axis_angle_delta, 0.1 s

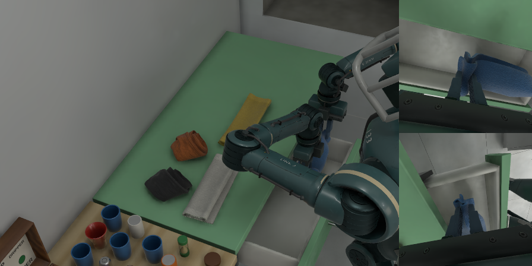R 385 -201 801, -4 17 -98, -98 -21 0, 14. L 346 -42 799, -1 0 -100, 21 -98 0, 16. Base. Camera -313 1068 2174, 51 -52 -68, -76 -64 -8

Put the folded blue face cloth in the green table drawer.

right position: 0.0 0.0 -0.5; gripper: 0.9
left position: 0.0 0.0 -0.5; gripper: 1.0
base: 0.0 0.0 0.0
